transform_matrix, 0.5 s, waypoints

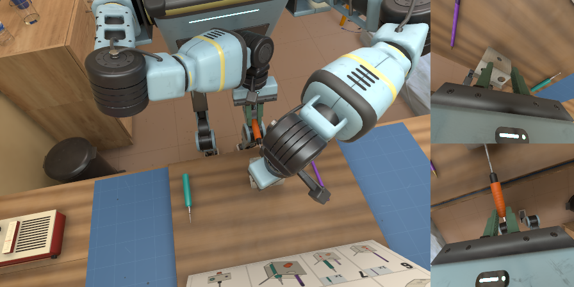R 332 45 65, 25 -1 -97, -5 -100 0, 17. L 533 32 120, -18 -3 -98, 32 -95 -3, 39. Base. Camera 757 -80 665, -53 0 -85, 16 98 -9
right matrix: 0.966 -0.055 0.252 0.332 -0.053 -0.999 -0.013 0.045 0.252 0.000 -0.968 0.065; gripper: 0.017
left matrix: 0.930 0.320 -0.180 0.533 0.321 -0.947 -0.027 0.032 -0.179 -0.032 -0.983 0.120; gripper: 0.039
base: 0.000 0.000 0.000

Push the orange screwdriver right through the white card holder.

right matrix: 0.966 -0.054 0.254 0.396 -0.053 -0.999 -0.013 0.042 0.254 -0.001 -0.967 0.065; gripper: 0.000
left matrix: 0.946 0.019 -0.322 0.541 0.021 -1.000 0.002 0.036 -0.322 -0.008 -0.947 0.091
